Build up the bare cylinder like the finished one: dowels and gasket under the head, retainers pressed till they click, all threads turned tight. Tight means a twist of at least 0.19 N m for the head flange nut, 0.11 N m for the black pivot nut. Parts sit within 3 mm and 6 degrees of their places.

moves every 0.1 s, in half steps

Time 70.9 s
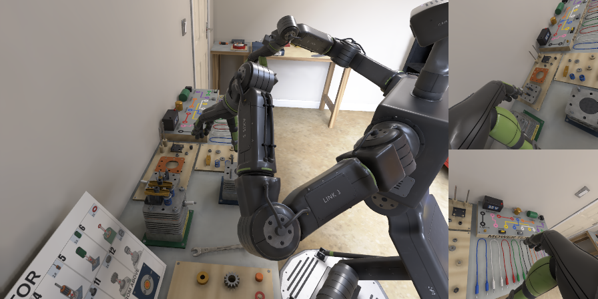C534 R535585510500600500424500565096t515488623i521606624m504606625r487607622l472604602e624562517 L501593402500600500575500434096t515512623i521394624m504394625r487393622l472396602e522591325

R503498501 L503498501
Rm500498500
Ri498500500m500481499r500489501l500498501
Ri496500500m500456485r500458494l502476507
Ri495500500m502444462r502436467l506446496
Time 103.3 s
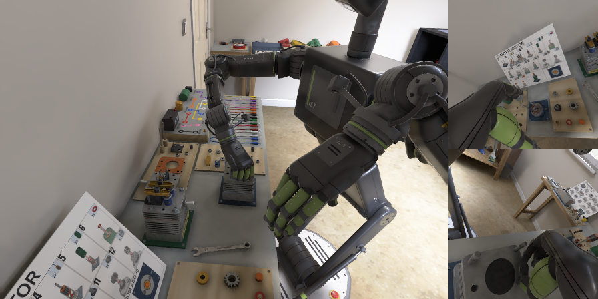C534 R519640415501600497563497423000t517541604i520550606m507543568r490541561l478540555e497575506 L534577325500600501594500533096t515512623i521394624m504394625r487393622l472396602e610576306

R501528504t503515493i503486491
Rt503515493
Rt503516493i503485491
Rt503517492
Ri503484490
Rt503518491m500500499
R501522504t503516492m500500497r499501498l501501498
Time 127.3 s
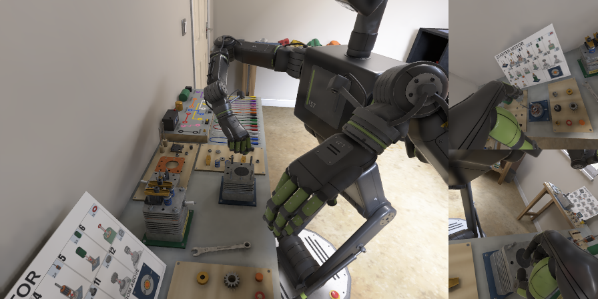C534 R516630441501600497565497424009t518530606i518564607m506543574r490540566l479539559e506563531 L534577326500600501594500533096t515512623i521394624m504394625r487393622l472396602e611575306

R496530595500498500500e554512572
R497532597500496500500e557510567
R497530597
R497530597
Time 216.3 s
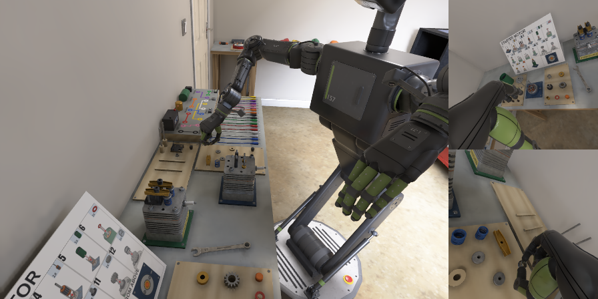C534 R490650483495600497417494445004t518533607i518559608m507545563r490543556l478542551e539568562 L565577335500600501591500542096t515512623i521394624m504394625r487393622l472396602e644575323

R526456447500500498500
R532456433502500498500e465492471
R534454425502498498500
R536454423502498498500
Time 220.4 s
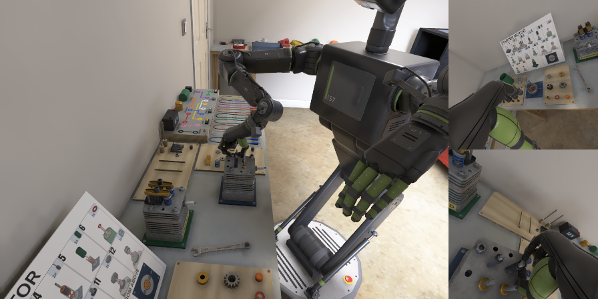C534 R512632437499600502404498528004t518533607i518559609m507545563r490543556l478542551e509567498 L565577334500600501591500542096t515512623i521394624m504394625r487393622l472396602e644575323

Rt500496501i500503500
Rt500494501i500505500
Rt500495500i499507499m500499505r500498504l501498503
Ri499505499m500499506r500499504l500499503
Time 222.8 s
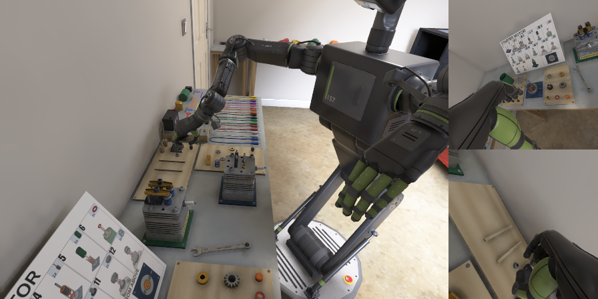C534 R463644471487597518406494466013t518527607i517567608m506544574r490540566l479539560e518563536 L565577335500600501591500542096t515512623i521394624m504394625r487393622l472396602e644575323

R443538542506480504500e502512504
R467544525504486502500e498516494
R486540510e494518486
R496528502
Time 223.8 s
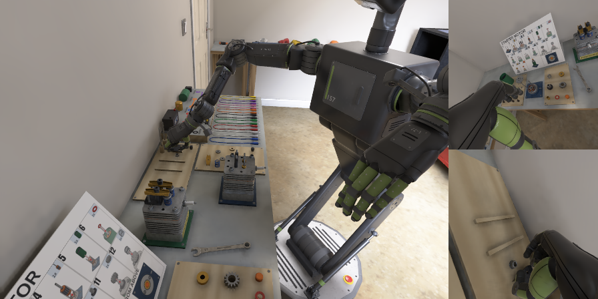C534 R454656478483597520410494456013t518527607i517567608m506544574r490540566l479539560e517568535 L565577335500600501591500542096t515512623i521394624m504394625r487393622l472396602e644575323

R500506500500502500500
R500516500500506500500
R500520500500506500500
R500520500500504500500
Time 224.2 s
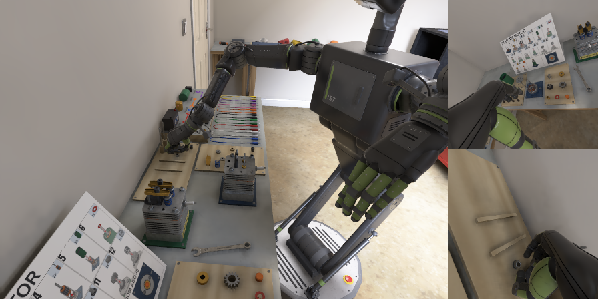C534 R454659478484597520409494459013t518527607i517567608m506544574r490540566l479539560e516570533 L565577335500600501591500542096t515512623i521394624m504394625r487393622l472396602e644575323

R500516500500502502500
R502514500
R502508502
hold
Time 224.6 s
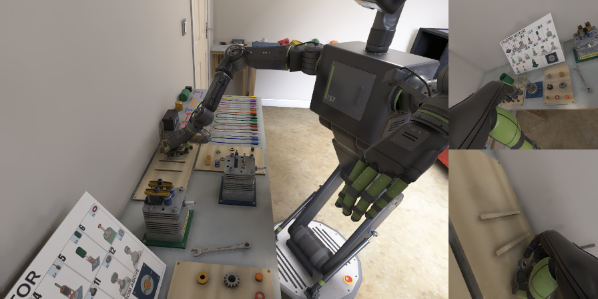C534 R454662477484597521409493460013t517527607i517567608m506544574r490540566l479539560e516572532 L565577335500600501591500542096t515512623i521394624m504394625r487393622l472396602e644575323

R502500502t500501500
hold
Rt500505500i501495500
hold
Ri501495500
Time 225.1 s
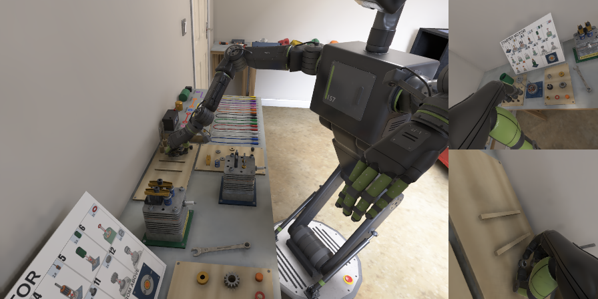C534 R454662477484597521409493460007t517531606i518563608m506544574r490540566l479539560e516572532 L565577335500600501591500542096t515512623i521394624m504394625r487393622l472396602e644575323

Ri500495500
Ri500495500
Rt500502500i500495500
hold
Rt501501499i501498499
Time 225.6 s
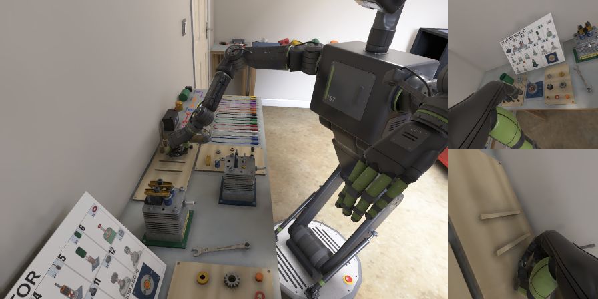C534 R454662477484597521409493460004t517532607i518559609m506544574r490540566l479539560e516572532 L565577335500600501591500542096t515512623i521394624m504394625r487393622l472396602e644575323

Rt501503498i501496497m500500498r500500497l500500498
Rt501505497i501494496m500500497l501500497
Rm500500497r500500497
Rt500506497i501493497m500500497r500500497l501501497
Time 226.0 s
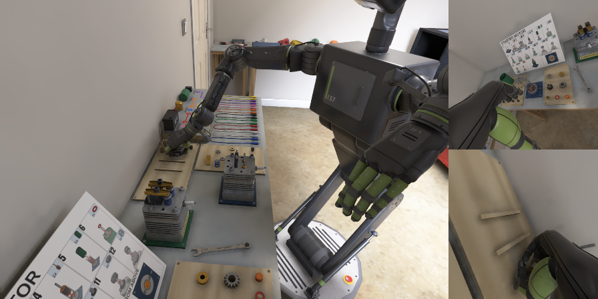C534 R454662477484597521409493460004t518533606i518558608m506544571r490540563l479539557e516572532 L565577335500600501591500542096t515512623i521394624m504394625r487393622l472396602e644575323

Rm500500497r500500497
R502494502m500500497r500500497l500500498
R502488502m500500497r500500497l500500498
R500482502t500504498i501495499m500500497l500500498
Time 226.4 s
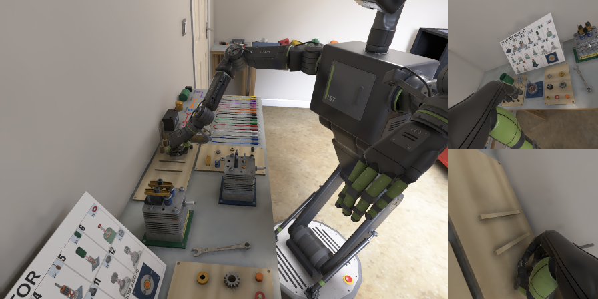C534 R454661478484597521409493460003t518533607i518558608m506544568r490540560l479540554e516571532 L565577335500600501591500542096t515512623i521394624m504394625r487393622l472396602e644575323

R500480500t500502498i501497499m500500497r500501498l500501498
R500476500
R502476500m500501500r499501500l500501500
R502484500m500500501l500500501
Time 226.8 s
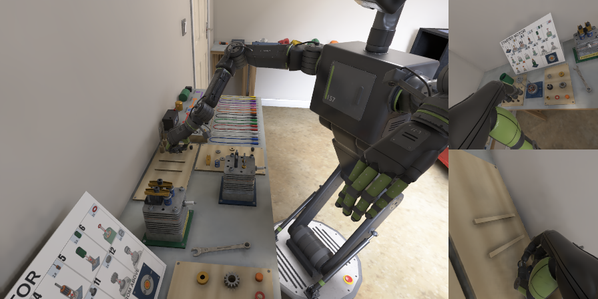C534 R454657477484596521409493459003t518534606i519558608m506544565r490541558l479541553e517569534 L565577335500600501591500542096t515512623i521394624m504394625r487393622l472396602e644575323

hold
hold
hold
R504484500
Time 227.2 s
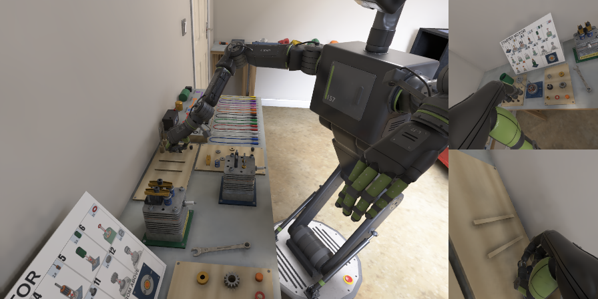C534 R454656477484596521409493460002t518534606i519558608m506544566r490541559l478541553e517569534 L565577335500600501591500542096t515512623i521394624m504394625r487393622l472396602e644575323

R510468496500496500500
R523458483500488498500e504474512
R539456469498478498500e504472512
R555456454498468498500e507474516
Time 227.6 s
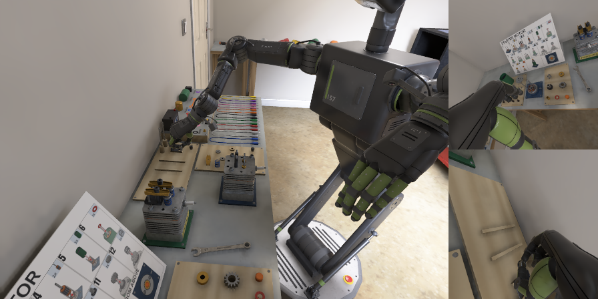C534 R460647472482597518414494449002t518534606i519558608m506544566r490541559l478541553e518564537 L565577335500600501591500542096t515512623i521394624m504394625r487393622l472396602e644575323

R566458446498462496500e508478512
R572458442498458496500e506474510
R574458442498458496500m500500501r500500501
R572456440498458496500t500502499i500496498r500501500
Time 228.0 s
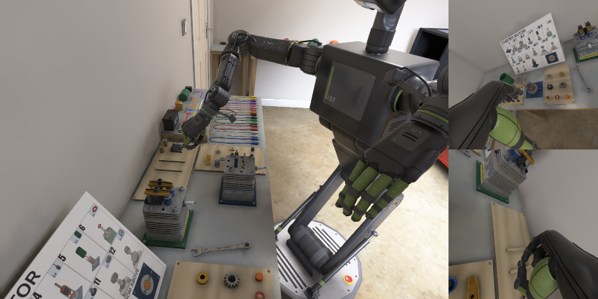C534 R475638459480597511434495425002t518534606i519558608m506544566r490541559l478541553e519559539 L565577335500600501591500542096t515512623i521394624m504394625r487393622l472396602e644575323

R572456438498458496500t500503499m500500499r500501499l501500499
R572458438498456496500t500502499m500501498r500501498l500501499e496484490
R574456440498456496500i500497499e496482488
R572456440498458496500t500501499
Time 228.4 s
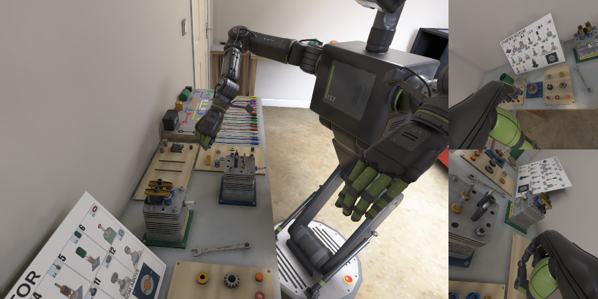C534 R491629445480598503462495408003t518534606i518558608m506545565r490542557l478541552e519555538 L565577335500600501591500542096t515512623i521394624m504394625r487393622l472396602e644575323

R572458442498458496500m500500501r500500501l501499501
R572454440498456496500
R570458440498458496500t500502499i501497498m500499502
R570458440498458496500t500501499e488458452
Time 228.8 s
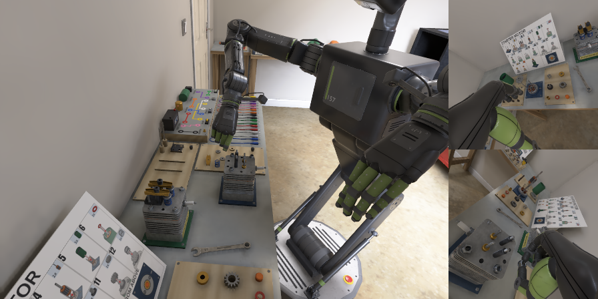C534 R507620431482598496493495400003t518534606i518558608m506544566r490542559l479540553e517548531 L565577335500600501591500542096t515512623i521394624m504394625r487393622l472396602e644575323

R572456440498458496500r500500501e490458448
R570458442496458496500e492468448
R570466444496458496500
R558500452498464496500t500502499i500496498
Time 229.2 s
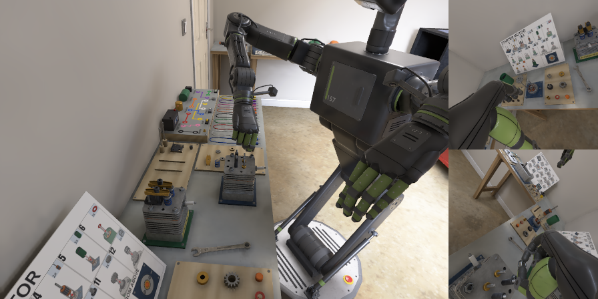C534 R522612418486598489524493403002t518534606i519558608m506544567r490542559l479540554e515540519 L565577334500600501591500542096t515512623i521394624m504394625r487393622l472396602e644575323

R545542465500474496500t500501499i500497498
R523564481498486498500t500502499i500496498r500500499
R508564496t500501499i500497499e489530474
R500552504
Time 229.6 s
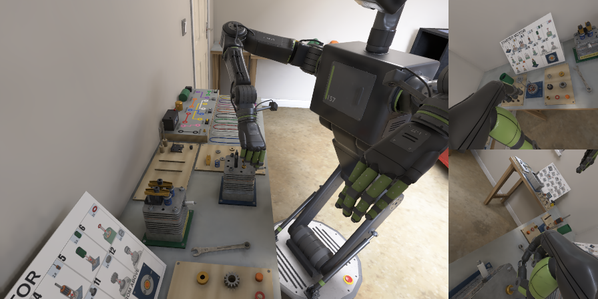C534 R526625414489599488533492406002t518534606i518558608m506544567r490542559l479540553e511547511 L565577334500600501591500542096t515512623i521394624m504394625r487393622l472396602e644575323

R502536504r500500501
R502518504
R500504502
hold
